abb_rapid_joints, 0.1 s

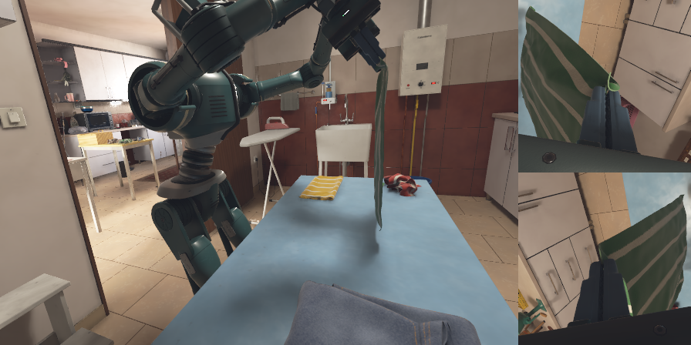R joints 103 28 -69 88 -110 98 -35, 575 -125 1252, 58 1 -81, -81 0 -58, 1. L joints 101 26 -65 87 66 -101 144, 577 119 1255, 59 1 -81, 81 0 59, 2. Torso joints 434. Base. Camera 574 -763 1172, -40 88 -25, 91 40 -8
T_ROB_R: MoveAbsJ [103.3,28.0,-69.1,87.8,-110.2,98.2,-35.4], vmax, fine, tool0;
T_ROB_R: g_MoveTo 1.4;
T_ROB_L: MoveAbsJ [101.0,25.5,-65.3,86.5,66.2,-101.3,143.9], vmax, fine, tool0;
T_ROB_L: g_MoveTo 2.3;
Set_torso [434.1];
Set_base [0.0,0.0,0.0];

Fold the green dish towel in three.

T_ROB_R: g_MoveTo 0.0;
T_ROB_L: MoveAbsJ [101.0,25.5,-65.3,86.6,66.1,-101.3,143.9], vmax, fine, tool0;
T_ROB_L: g_MoveTo 0.0;
Set_base [-0.1,0.2,0.0];
